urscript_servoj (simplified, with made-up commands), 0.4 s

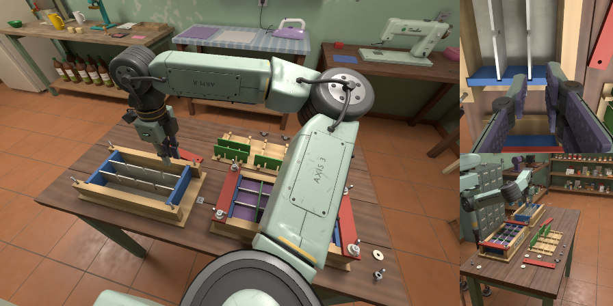R joints 19 110 -75 117 -66 94 11, 518 280 157, 0 0 -100, 100 0 0, 19. Torso joints 618. Base. Camera 232 21 547, 65 18 -74, 27 -96 0
servoj([0.3343, 1.9115, -1.3122, 2.0406, -1.1510, 1.6347, 0.1977])
rq_move(215)
set_torso([0.618])
set_base([0.000, 0.000, 0.0000])

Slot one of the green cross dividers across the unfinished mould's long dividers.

servoj([0.6004, 1.8366, -1.2538, 2.0917, -1.1808, 1.7014, 0.0026])
